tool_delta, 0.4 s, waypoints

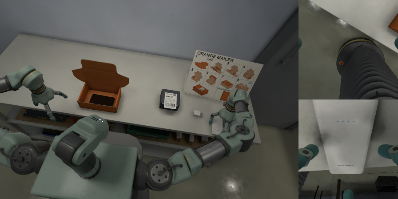R 516 918 424, -7 95 -30, 74 -16 -65, 99, tips 0 -58 147, 50 29 146, -50 29 146. L -435 805 452, 0 100 0, 61 0 79, 142, tips 0 83 146, 71 -41 146, -70 -40 146. Base. Camera 1754, 8 84 54, 100 -9 0

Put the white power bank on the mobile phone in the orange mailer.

R504498515500500500498t500502500i498499500m502499500 L500500500500500500500t500499500i500501500m500500500 B500500500
